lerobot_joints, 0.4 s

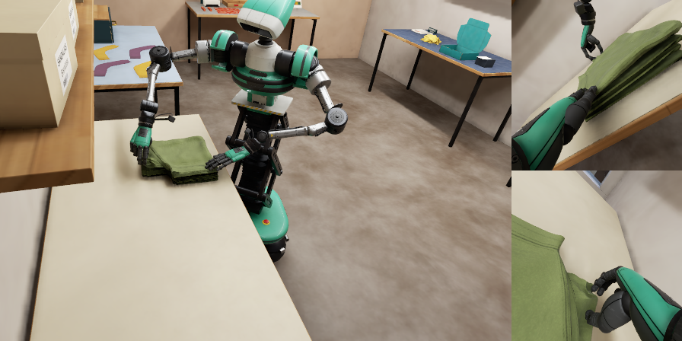R joints 82 58 -97 85 -113 37 -162, 597 -308 869, 4 -9 -99, 95 31 1, 34, tips 15 22 124, 24 72 126, 7 72 126, -10 40 66, -21 39 60. L joints 51 46 -83 111 20 -32 42, 442 8 814, 20 -18 -96, -67 70 -27, 29, tips 55 -104 74, 27 -143 97, 4 -153 102, -18 -145 97, -40 -122 85. Torso joints 289. Base. Camera 1709 512 1748, -80 -23 -56, -34 94 9
{"right_j1.pos": 81.7, "right_j2.pos": 58.4, "right_j3.pos": -96.6, "right_j4.pos": 84.8, "right_j5.pos": -112.8, "right_j6.pos": 36.7, "right_j7.pos": -161.9, "right_grip.pos": 36, "right_thumb_x.pos": 15.2, "right_thumb_y.pos": 22.5, "right_thumb_z.pos": 124.3, "right_index_x.pos": 23.7, "right_index_y.pos": 71.8, "right_index_z.pos": 125.7, "right_middle_x.pos": 6.6, "right_middle_y.pos": 71.7, "right_middle_z.pos": 125.6, "right_ring_x.pos": -9.8, "right_ring_y.pos": 40.5, "right_ring_z.pos": 66.0, "right_little_x.pos": -21.3, "right_little_y.pos": 39.2, "right_little_z.pos": 59.5, "left_j1.pos": 51.3, "left_j2.pos": 45.6, "left_j3.pos": -83.1, "left_j4.pos": 110.5, "left_j5.pos": 19.6, "left_j6.pos": -32.1, "left_j7.pos": 41.6, "left_grip.pos": 31, "left_thumb_x.pos": 55.1, "left_thumb_y.pos": -103.7, "left_thumb_z.pos": 74.4, "left_index_x.pos": 26.7, "left_index_y.pos": -143.2, "left_index_z.pos": 97.1, "left_middle_x.pos": 4.4, "left_middle_y.pos": -153.2, "left_middle_z.pos": 102.0, "left_ring_x.pos": -17.9, "left_ring_y.pos": -144.5, "left_ring_z.pos": 97.0, "left_little_x.pos": -39.7, "left_little_y.pos": -122.4, "left_little_z.pos": 85.5, "t1.pos": 289.1, "forward.pos": 0.0, "left.pos": 0.0, "turn_left.pos": 0.0}

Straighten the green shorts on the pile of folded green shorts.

{"right_j1.pos": 81.7, "right_j2.pos": 58.0, "right_j3.pos": -96.5, "right_j4.pos": 84.1, "right_j5.pos": -112.4, "right_j6.pos": 36.7, "right_j7.pos": -162.4, "right_grip.pos": 44, "right_thumb_x.pos": 15.3, "right_thumb_y.pos": 18.8, "right_thumb_z.pos": 124.3, "right_index_x.pos": 23.7, "right_index_y.pos": 74.9, "right_index_z.pos": 125.7, "right_middle_x.pos": 6.6, "right_middle_y.pos": 75.1, "right_middle_z.pos": 125.6, "right_ring_x.pos": -9.8, "right_ring_y.pos": 40.5, "right_ring_z.pos": 65.6, "right_little_x.pos": -20.7, "right_little_y.pos": 38.8, "right_little_z.pos": 58.7, "left_j1.pos": 52.9, "left_j2.pos": 44.8, "left_j3.pos": -84.7, "left_j4.pos": 109.4, "left_j5.pos": 22.7, "left_j6.pos": -33.8, "left_j7.pos": 40.3, "left_grip.pos": 15, "left_thumb_x.pos": 55.1, "left_thumb_y.pos": -103.7, "left_thumb_z.pos": 74.5, "left_index_x.pos": 27.5, "left_index_y.pos": -142.4, "left_index_z.pos": 97.9, "left_middle_x.pos": 4.8, "left_middle_y.pos": -137.2, "left_middle_z.pos": 116.5, "left_ring_x.pos": -17.6, "left_ring_y.pos": -144.3, "left_ring_z.pos": 97.4, "left_little_x.pos": -39.7, "left_little_y.pos": -122.8, "left_little_z.pos": 85.4, "t1.pos": 288.8, "forward.pos": 0.0, "left.pos": 0.1, "turn_left.pos": 0.0}
